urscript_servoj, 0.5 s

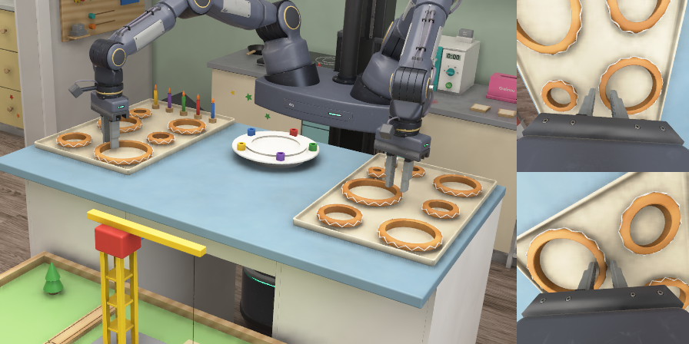R joints 11 69 -2 36 -18 71 14, 668 -331 22, 0 0 -100, -34 -94 0, 27. L joints 15 47 -6 71 -17 57 -20, 558 385 53, 0 0 -100, -18 -98 0, 27. Torso joints 461. Base. Camera 2039 865 704, -80 -45 -39, -50 86 5
servoj([0.1930, 1.2052, -0.0351, 0.6270, -0.3219, 1.2467, 0.2391]) # right
rq_move(193) # right
servoj([0.2610, 0.8121, -0.1039, 1.2441, -0.3042, 0.9901, -0.3524]) # left
rq_move(193) # left
set_torso([0.461])
set_base([0.000, 0.000, 0.0000])

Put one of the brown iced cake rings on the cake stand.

servoj([0.1914, 1.2105, -0.0357, 0.6160, -0.3229, 1.2586, 0.2350]) # right
rq_move(230) # right
set_base([0.000, 0.000, -0.0001])
